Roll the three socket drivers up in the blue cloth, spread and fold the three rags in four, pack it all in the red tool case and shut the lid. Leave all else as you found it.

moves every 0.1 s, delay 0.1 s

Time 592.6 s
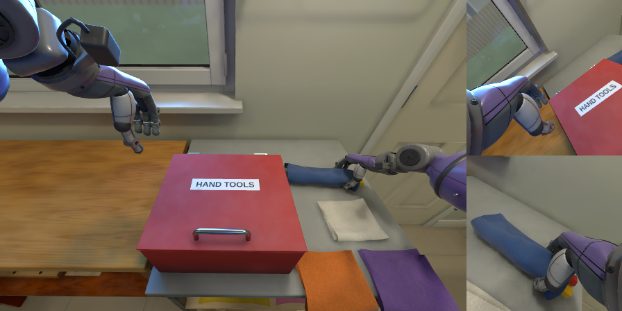C542 R592621355479598497489501599045t516518625i521579625m504577625r487575622e613554261 L457550319500600496492496400040t515480624i521425625m504425625r487425622e389534278 E500542

Rt499508499r501499500
R500499501t499502499i500498500m501500500r501502500
Rt499496500i500502500m500503500r500506500
Rt499496500m500504500
Rt499496500
hold
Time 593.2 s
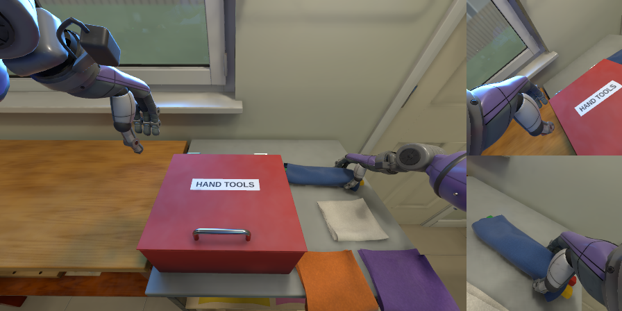C542 R592621355479598497489500599051t515514625i521580625m504580625r487580622e613554261 L457550319500600496492496400040t515480624i521425625m504425625r487425622e389534278 E500542

hold
Rt500498500i500502500m500501500r500502500
Rt500496500i500504500m500503500r500504500
R500500501m500503500
hold
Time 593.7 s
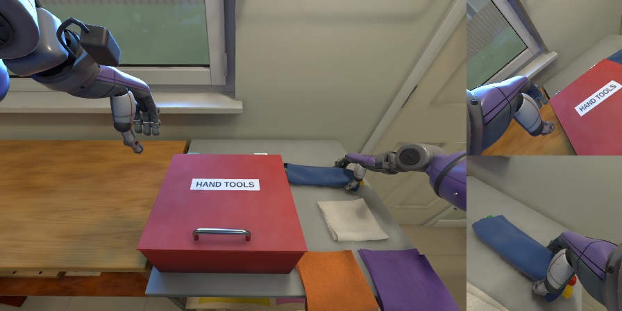C542 R592621355479598497489500599057t515510625i521583625m504583625r487583622e613554261 L457550319500600496492496400040t515480624i521425625m504425625r487425622e389534278 E500542

Ri500502500m500502500r500502500
Rt500496500i500504500m500505500r500505500
Rt500496500i500504500
hold
Rt500498500i500502500
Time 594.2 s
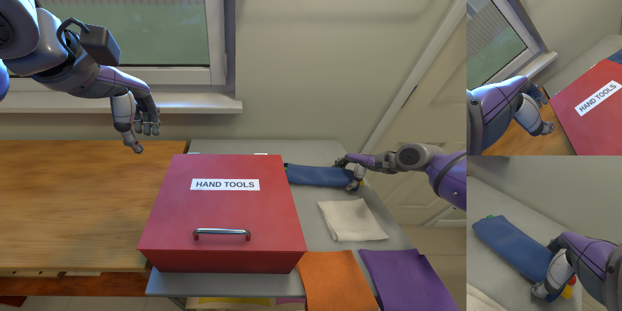C542 R592621355479598497489500599067t515506625i521588625m504588625r487589622e613554261 L457550319500600496492496400040t515480624i521425625m504425625r487425622e389534278 E500542

Rt500495500i500504500m500504500r500504500
R500499501
hold
Rt500498500i500502500m500502500r500502500
Rt500497500i500504500m500503500r500503500
Rm500503500
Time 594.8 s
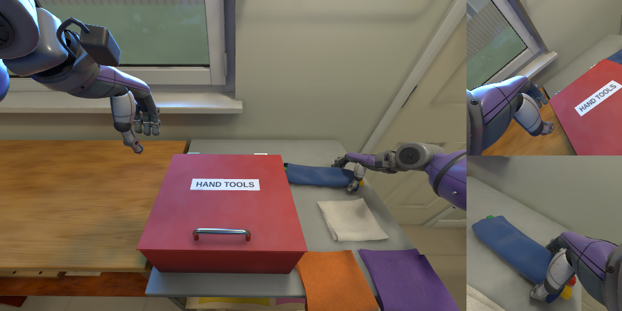C542 R592621355479598497489500599077t515501625i521593625m504593625r487593622e613554262 L457550319500600496492496400040t515480624i521425625m504425625r487425622e389534278 E500542

hold
Rt500498500i500502500m500503500r501503500
Rt500498500
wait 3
R500499500 L500501500
R500495501501500500500e499500498 Le499499498
R500490501e498500497 L500502500e498496496
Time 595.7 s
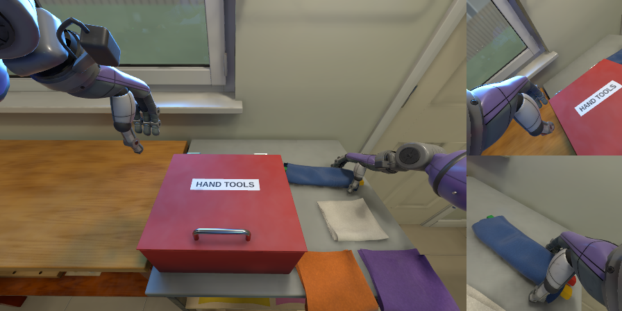C542 R592620355479598497489501599086t515496625i521597625m504597625r488598622e613554262 L457550319500600496492496400040t515480624i521425625m504425625r487425622e389534278 E500542

R500486501e496498497 Le498492493
R500484500e494496497 Le498490491
R500481501e493492497 Le497488489
R500481501501500500500e492490498 Le498488488
R500479500e491489497 Le498486487
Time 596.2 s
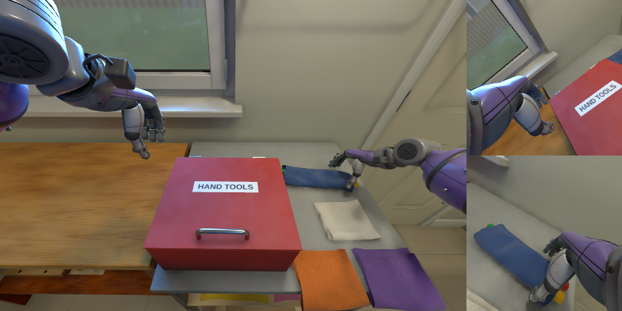C542 R592619359479598498489499599086t515496625i521597625m504597625r488598622e611559264 L457557323500600496492496400040t515480624i521425625m504425625r487425622e388537278 E500542

R500478500e489488498 Le499484486
R500480500e487488499 Le500484485
R500482500e485488500 Le501484485
R500485499e485490500 L500501500e501485486
R500489499e485493500 L500500500e502488488
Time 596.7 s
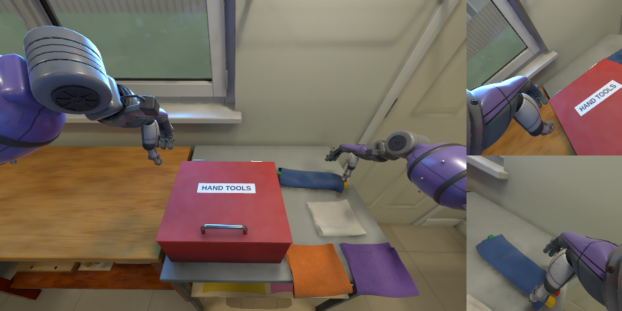C542 R592620368479598499489498599086t515496625i521597625m504597625r488598622e605565271 L457570331500600496492496400040t515480624i521425625m504425625r487425622e388541279 E500542

R500495498499500499500e487497501 L500500500e502492492
R500497499499500499500e489500501 L500498500e501494494
R500502499e492504502
R500502500499500500500e496504501
R500501500 L500499500
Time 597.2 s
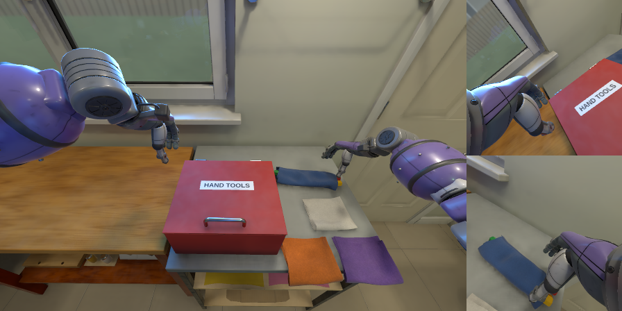C542 R592623374479598498489500599086t515496625i521597625m504597625r488598622e598569279 L457575338500600496492496400040t515480624i521425625m504425625r487425622e388542282 E500542

hold
hold
R493498501499496499500
R485499503498491497500
R478499504497487496500
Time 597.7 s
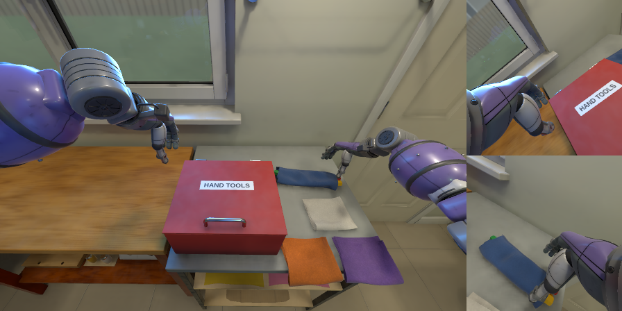C542 R592623374480598496487501599086t515496625i521597625m504597625r488598622e598570279 L457575338500600496492496400040t515480624i521425625m504425625r487425622e388542282 E500542

R475499504496486496500
R473500503496484495500
R472501503496484495500
R471501502497484495500
R471501502497485495500
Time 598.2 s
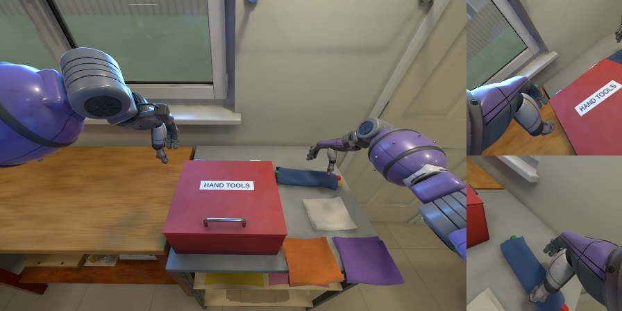C542 R579624375490598486462509592086t515496625i521597625m504597625r488598622e590568288 L457575338500600496492496400040t515480624i521425625m504425625r487425622e388542282 E500542

R470502501497485495500
R469503500498486496500
R468504499498486496500
R468506498498485495500
R466507498499485495500
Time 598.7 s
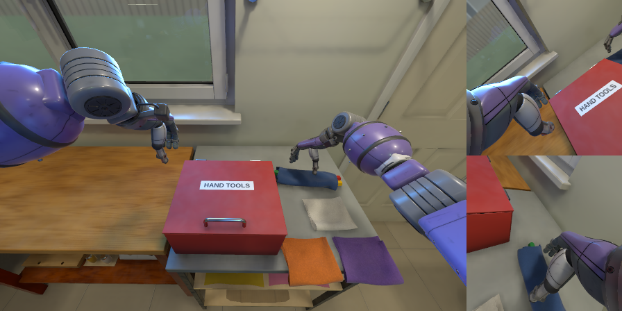C542 R564625375503598480440517578086t515496625i521597625m504597625r488598622e581567294 L457575338500600496492496400040t515480624i521425625m504425625r487425622e388542282 E500542

R467507497499486496500
R470507497499488496500
R473506498499490497500
R477506497499491498500
R483504498500493498500
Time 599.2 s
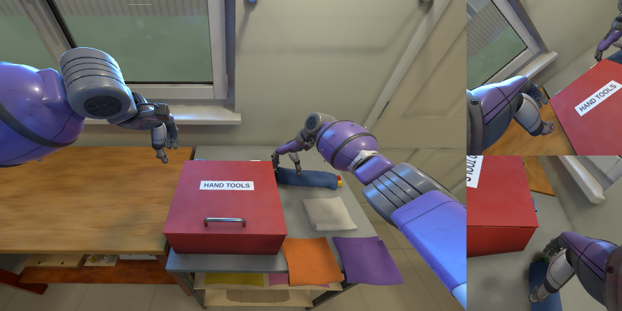C542 R548629374515597480425524562086t515496625i521597625m504597625r488598622e571568299 L457575338500600496492496400040t515480624i521425625m504425625r487425622e388542282 E500542

R491502499
hold
hold
hold
R500505500
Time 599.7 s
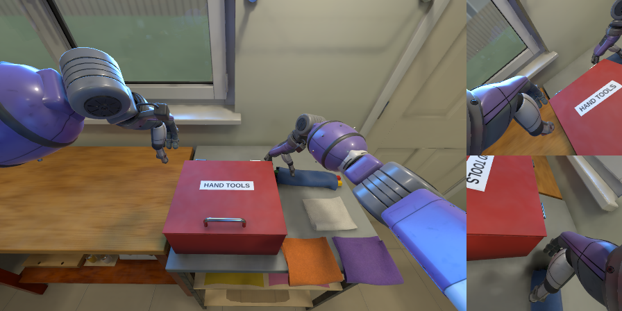C542 R543630373518597481422526557086t515496625i521597625m504597625r488598622e568568300 L457574338500600496492496400040t515480624i521425625m504425625r487425622e388542282 E500542

R500510500
R501514500
R501515500
R501515499
R501514499
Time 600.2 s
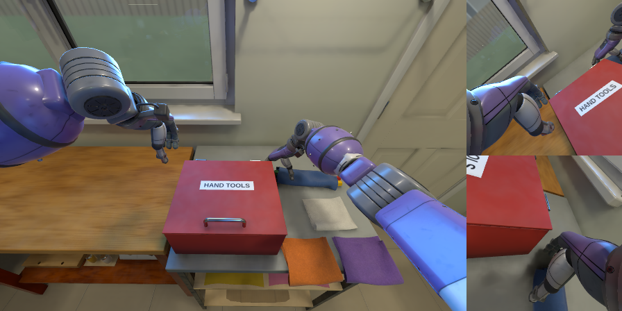C542 R544636373518597481422526557086t515496625i521597625m504597625r488598622e566569300 L457575338500600496492496400040t515480624i521425625m504425625r487425622e388542282 E500542

R502512500
R502509500
R502506500
R503504500
R504502500
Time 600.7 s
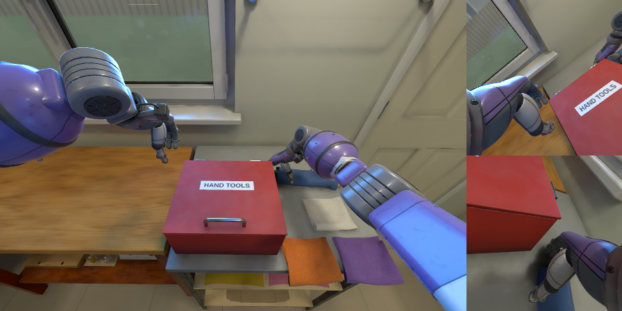C542 R545641373518597481422526557086t515496625i521597625m504597625r488598622e563570300 L457574338500600496492496400040t515480624i521425625m504425625r487425622e388542282 E500542

R505501500
R506500500
R506500499
R507500499
R506501499
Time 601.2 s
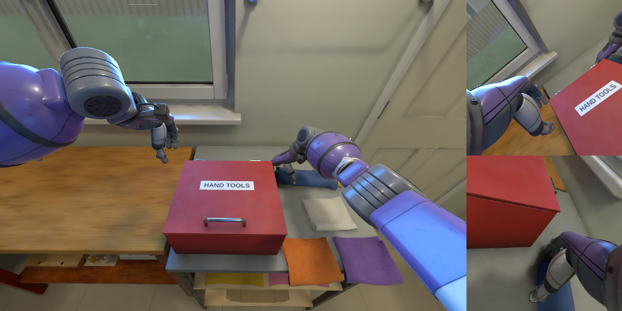C542 R547642373518597481422526557086t515496625i521597625m504597625r488598622e564570300 L457574338500600496492496400040t515480624i521425625m504425625r487425622e388542282 E500542

R506500499
R506500499
R507500499r499499500
R506500499
R505500499
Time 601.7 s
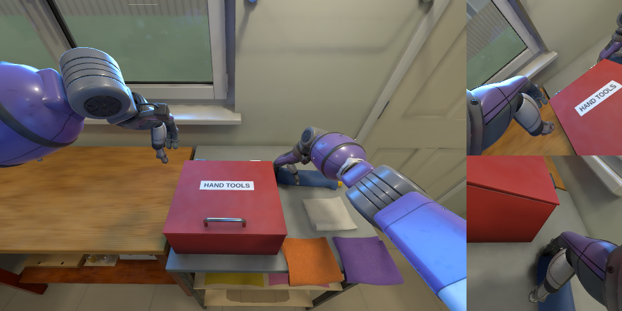C542 R551642372518597481422526557086t515496625i521597625m504597625r488598622e566570299 L457574338500600496492496400040t515480624i521425625m504425625r487425622e388542282 E500542

R504500500
R504500500
R503500500
hold
hold
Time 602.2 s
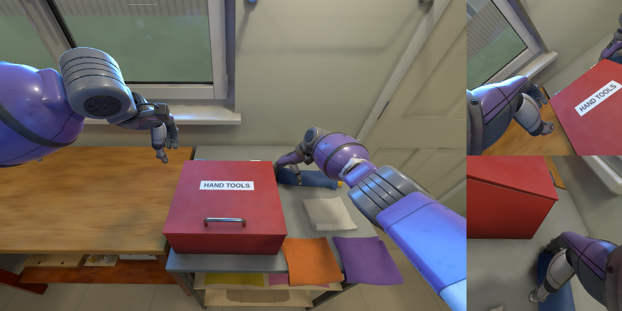C542 R553642372518597481422526557086t515496625i521597625m504597625r487598622e566570299 L457574338500600496492496400040t515480624i521425625m504425625r487425622e388542282 E500542

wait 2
R498499500
R495499501
R493499502
R491498502
R492497502
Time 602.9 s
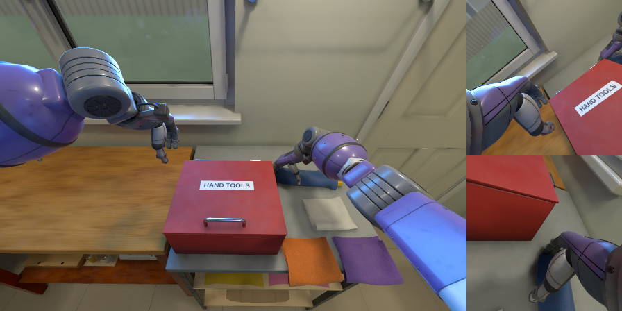C542 R551642372518597481422526557086t515496625i521597625m504597625r487598622e566570300 L457574338500600496492496400040t515480624i521425625m504425625r487425622e388542282 E500542

R493496502t500502500i500497500m500497500r500498500
R495493502t500508500i500492500m500491500r500492500
R495489502t500511500i500488500m500488500r500489500
R495484502500501500500t500511500i500488500m500488500r500489500
R495480502t500503500i500495500m500495500r500496500e509493500
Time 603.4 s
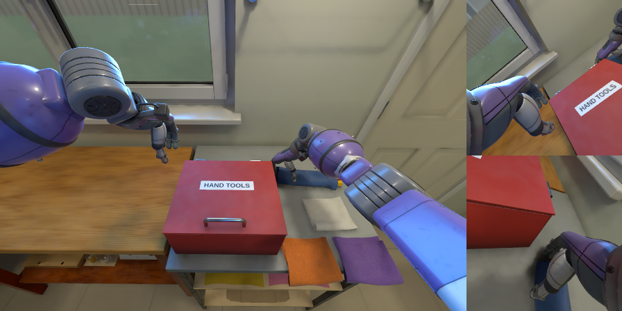C542 R547638373518597481422526557071t515503625i521589625m504589625r487590622e565569300 L457574338500600496492496400040t515480624i521425625m504425625r487425622e388542282 E500542

R497481501500502500500t500503500i500495500m500495500r500495500
R498482501500503500500t500503500i500495500m500495500r500495500
R503487500499504501500
R507490501500506502500t500504500i500495500m500495500r500495500
R515492501501509502500t500504500i500495500m500495500r500495500
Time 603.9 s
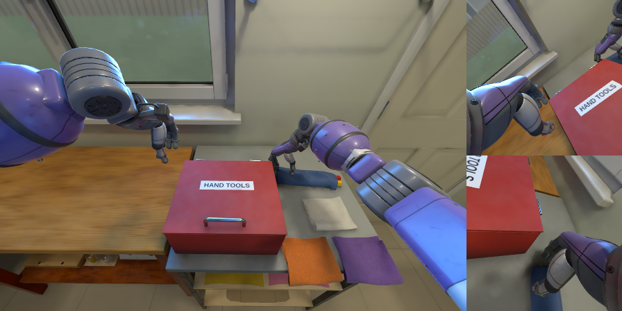C542 R546629374517597480424526560054t515510625i521579625m504580625r487581622e570567300 L457575338500600496492496400040t515480624i521425625m504425625r487425622e388542282 E500542

R520493500501512503500t500504500i500495500m500495500r500495500
R526492500501514503500t500504500i500495500m500495500r500494500
R528494500501515503500t500504500i500495500m500495500r500494500
R530495500502516504500t500505500i500495500m500495500r500494500
R530496500502516504500t500505500i500495500m500495500r500494500
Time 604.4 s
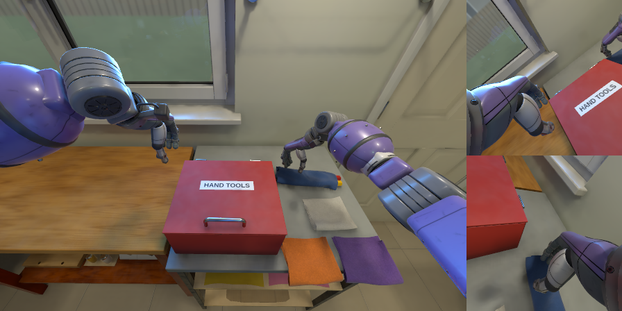C542 R557625374508598479438521576041t515516625i521572625m504572625r487573622e579568295 L457575338500600496492496400040t515480624i521425625m504425625r487425622e388542282 E500542

R528497500501515503500t500505500i500495500m500495500r500494500
R526498500500515502500t500505500i500495500m500495500r500494500
R523500500499514502500t500506500i500495500m500495500r500494500
R522501500499514502500t500506500i500494500m500495500r500494500
R521502500499514502500t500506500i500494500m500495500r500494500
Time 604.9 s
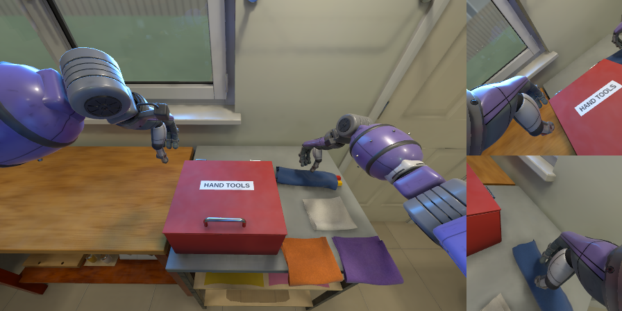C542 R571624374497598480460517590026t515523625i521564626m504564625r487564622e587568290 L457575338500600496492496400040t515480624i521425625m504425625r487425622e388542282 E500542

R521502499498514503500t500506500i500494500m500495500r500494500
R521503499498513503500t500506500i500494500m500495500r500494500
R520503499498513503500t500506500i500494500m500495500r500494499
R518503499499512503500t500506500i500494500m500495500r500495499
R517503499499511503500t500506500i500495500m500495500
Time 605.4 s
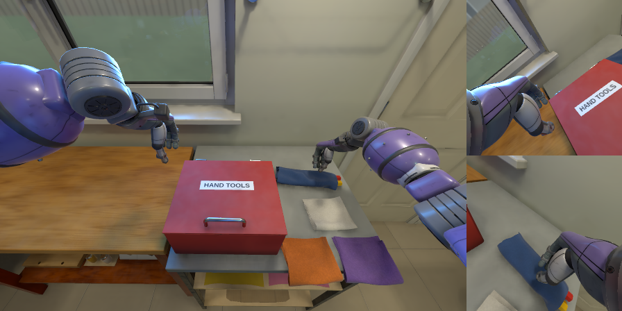C542 R581625374487597479483519597009t515532625i521555626m504557625r487554622e590568288 L457575338500600496492496400040t515480624i521425625m504425625r487425622e388542282 E500542

R513503499498509502500t500506500m500495500
R510502500499507501500t500506500
R505501500500504501500t500502499i500499499m500499499
Rt500507498i499497499m500498499
R500500500500500500500t500507497
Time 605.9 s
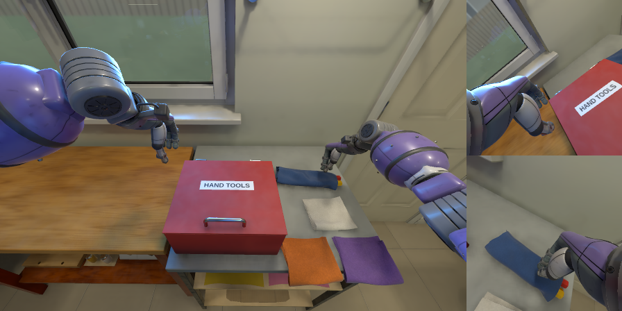C542 R587626374480596480496520598000t515539625i521550626m504550625r487551621e591568287 L457575338500600496492496400040t515480624i521425625m504425625r487425622e388542282 E500542

Rt501506498
Ri500498499
B500496500
Rt501505499 B500489500
B500481500
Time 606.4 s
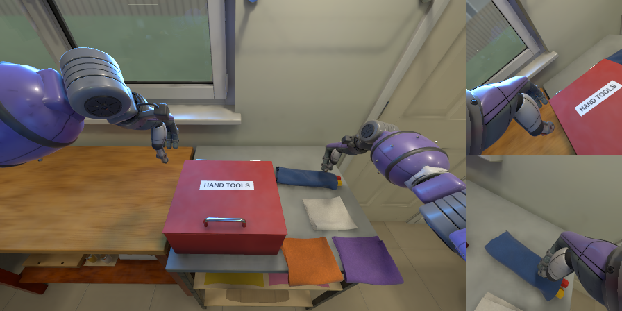C542 R587626373480596480497520598000t514540624i521549625m504549625r487551621e592568287 L457575338500600496492496400040t515480624i521425625m504425625r487425622e389542282 E500542

B500475500
R502501500t501505499 B500470500
Rt501504499i500501500 B500467500
B500466500
Rt501503498 B500466500
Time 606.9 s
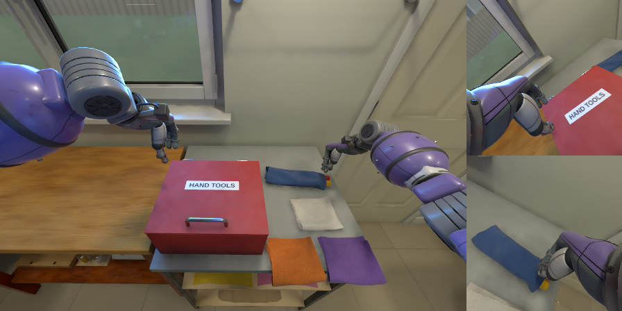C542 R587626374480596480497520598000t514539625i521548625m504549625r487551621e591568287 L457575338500600496492496400040t515480624i521425625m504425625r487425622e388542282 E500542

B501468501
Rt501504498 B501474501
Rt501505499 B500479500
B500487500
hold
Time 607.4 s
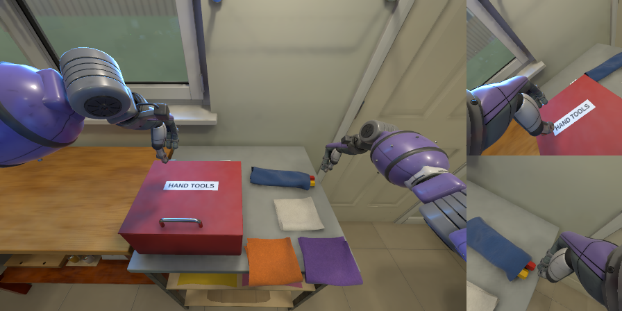C542 R587627373480596479496520598000t514539624i521548625m504549625r487551621e590568286 L456575338499600496492496400040t515480624i521425625m504425625r487425622e388542281 E500542

hold
hold
Ri501501500 L502505490496499499500t500499500r500502500 B500499500
L507511479492498499500t501495500i500502500m500501500r500504500
L511516472489498499500t500498500i500501500m500502500r500503500
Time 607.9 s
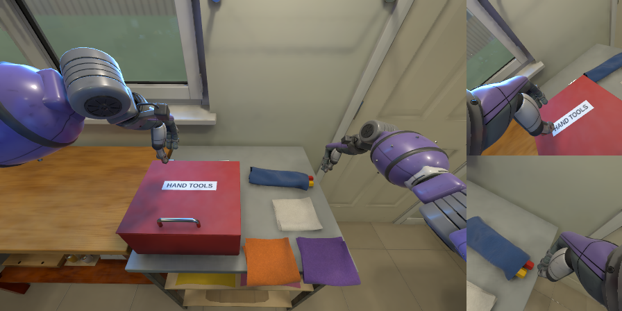C542 R587626373480596480497520598000t514539624i521548625m504549625r487551621e592568287 L457575337500600495492495400040t515480624i521425625m504425625r487426622e389542282 E500542

Rt500504498 L510519470488498499500t500496500i500504500m500505500r500505500
L507522470487497498500t500497500i500504500
L507524470487497498500m500505500
L508524475489498499500t500497500i500504500m500504500r500502500
L506524479490499500500i500501500m500501500r500501500
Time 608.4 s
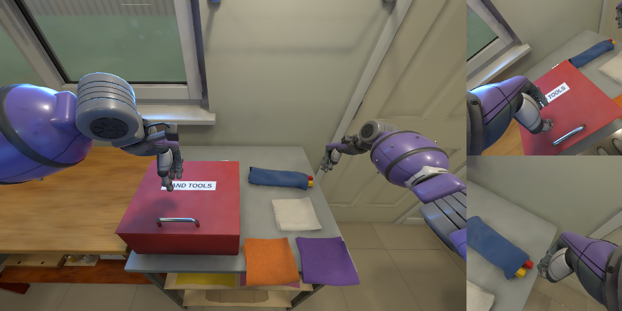C542 R587626374480596480496520598000t514539624i522548625m504549625r487551621e591568287 L462585321504596474496474403030t515475624i521430625m504431625r487432622e389546282 E500542

L504526485492500500500t501492498i499504499m500502499
L502529488493500500500t500501500i499500500m500501500
L501527492495500500500t500495499i500503500m500502500
L501521494497500500500t499503501i500499501m500500501e500506497
L501513497498500500500t500498500i500501500m500501500e499502498
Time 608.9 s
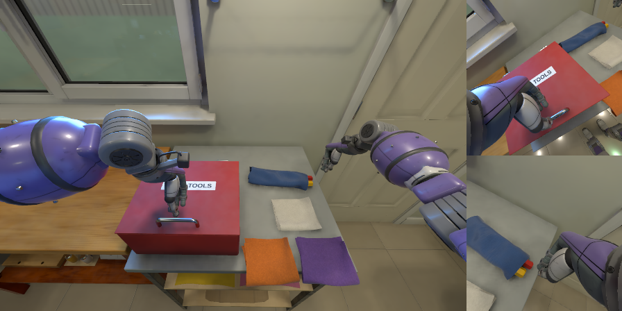C542 R587626374480596480496520598000t514539624i522548625m504549625r487551621e591568287 L464599312504592461497461408023t515471624i521433625m504434625r487433622e390552281 E500542

L500505499t500503501m500499500e499500499
hold
hold
Li500499500
hold
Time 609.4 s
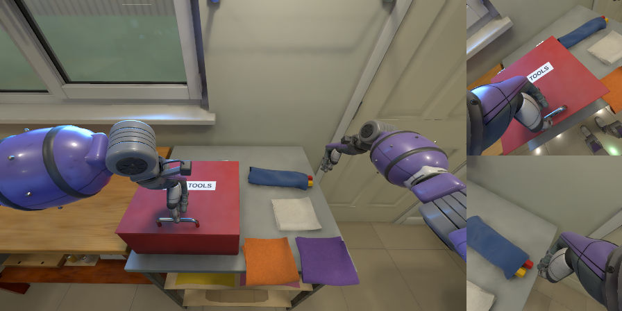C542 R587627374480596480496520598000t514539624i522548625m504549625r487551621e591568287 L464602311504591459497459409024t515473624i521434625m504433625r487433622e390553281 E500542

L500501500
L500505498
L500508496
L500510495
L501510496
L501509496
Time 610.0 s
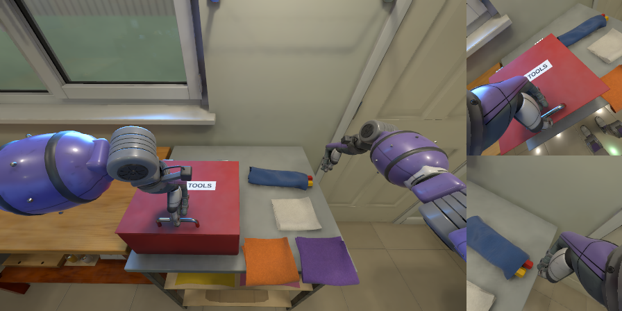C542 R587627374480596480496520598000t514539624i522548625m504549625r487551621e591568287 L464605310504591459497459409025t515473624i521433625m504433625r487433622e390554280 E500542

L501508496
L500507497
L500505498t500499500i500499500r500502500
L500503499t500494499i500502500m500501500
L500502499t500498500i500501500m500502500r500503500
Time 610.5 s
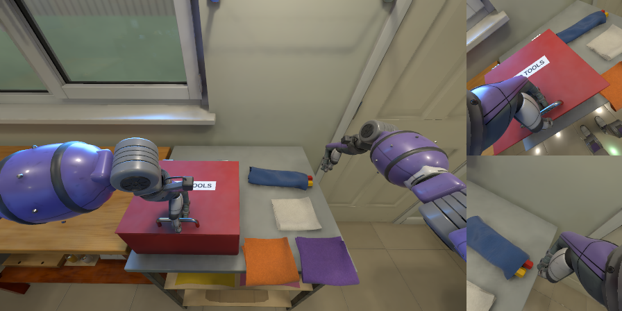C542 R587627374480596480496520598000t514539624i522548625m504549625r487551621e591568287 L464609309504591459497459409025t515473624i521433625m504433625r487433622e390556279 E500542

L500502499t500496500i500503500m500504500r500505500
L500502499i500503500m500504500
Lt500496500m500504500r500506500
L500501499t500496500i500502501m500504501r500505500
L500501499t500496500i500502501m500504501
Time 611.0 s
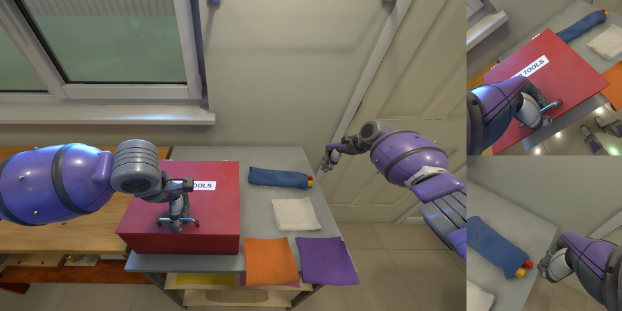C542 R587627374480596480496520598000t514539624i522548625m504549625r487551621e591568287 L464609308504591459497459409014t515467624i521438625m504438625r487439622e390556279 E500542

Ri500502500 Lt500497500i500503501m500504500
Li501504500
Lt500495498i500502499m500502499
Lt501488496i500506498m500504498r500505500
Lt502482493i499509497m500506498
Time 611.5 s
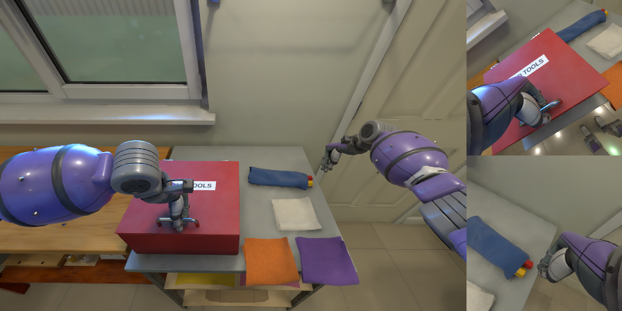C542 R587627374480596480496520598000t514539624i521548625m504549625r487551621e591568287 L464610308504591459497459409005t515463624i521443625m504443625r487443622e390556279 E500542

Lt502480492i499511496m500507498
L500500501t502482492m500504498
Lt502482492i500509496m501503499
Lt502490496i500505498m500501500r500501500
Lt500509503i501497502m500498503
Lt500509502i501500502m500500502
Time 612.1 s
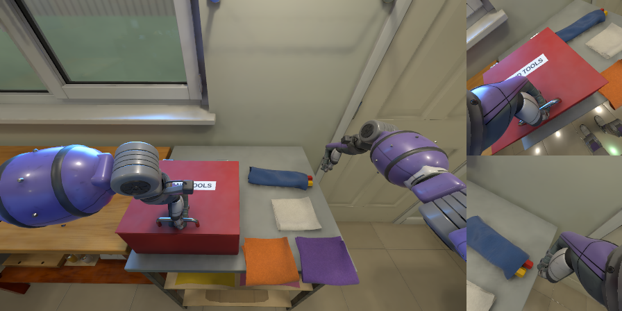C542 R587626374480596480496520598000t514539624i521548625m504549625r487551621e591568287 L464610308504591459497459409000t515455622i521446624m504449623r487448622e390556279 E500542

Lt499507502m500501501
Li500503500m500501500
Lt501491497i499504498m500502499
Lt502480493i499509496m500505498
Lt503474489i499512494m501507496
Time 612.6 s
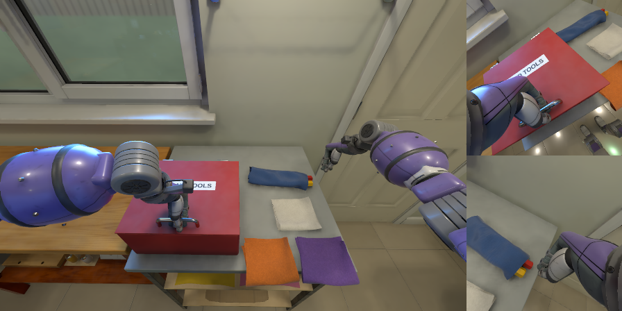C542 R587627374480596480496520598000t514539624i521548625m504549625r487551621e591568287 L464610308504591459497459409000t515462624i521448625m504449625r487449622e390556279 E500542

Lt502481493i499509496m500505498r500504500
Lt501492497i499504498m500501499
Lt500501500i500499500m500498500
Lt500502500i501499500m500498500
hold
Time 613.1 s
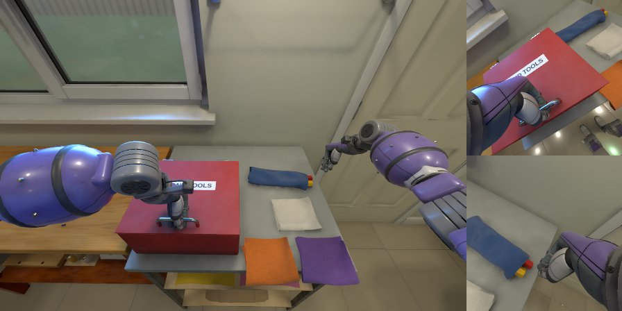C542 R587627374480596480496520598000t514539624i521548625m504549625r487551621e591568287 L464610308504591459497459409000t515458623i521448625m504451624r487452622e390556279 E500542

Lt501496498i500502499m500501500
L500499501t502486494i499507497m500504498
L500498501t503478490i499512495m501506497
L500497501i499511495
L500496502t503481491
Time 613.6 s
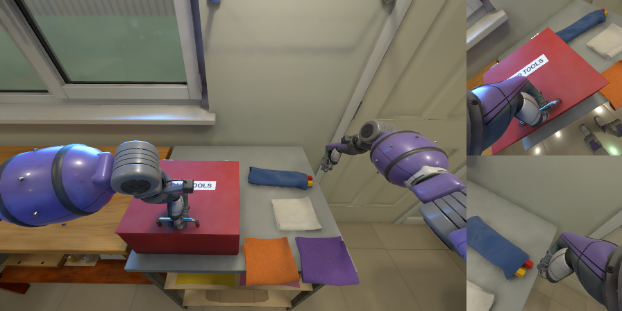C542 R587626374480596480496520598000t514539624i521548625m504549625r487551621e591568287 L464610308504591459497459409000t515457622i522449624m504452624r487453622e390556279 E500542

L500495503t503482492i498509496
L500494503t503481492
L500493503i498510496
L500492504
L500492504
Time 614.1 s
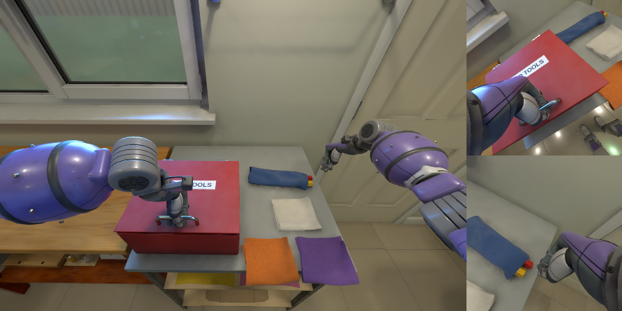C542 R587626374480596480496520598000t514539624i521548625m504549625r487551621e591568287 L464607308504591459497459409000t515456622i522449624m505452624r487453622e390556280 E500542

L500492504t503480491
L500493504
hold
Li497511495m500505498
hold
